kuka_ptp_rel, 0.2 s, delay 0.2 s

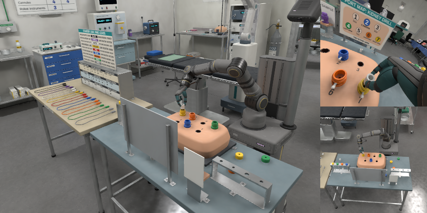R joints 13 32 -68 98 72 82 -77, 344 -322 186, 9 33 -94, 97 -26 0, 10, tips 13 24 104, 13 55 105, 6 38 53. Torso joints 471. Base. Camera 1308 581 757, -60 -69 -40, -74 67 -4

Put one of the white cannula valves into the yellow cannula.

PTP_REL {A1 0.20, A2 0.23, A3 0.34, A4 0.47, A5 0.29, A6 -0.33, A7 -0.59}
GRIP(0.0)
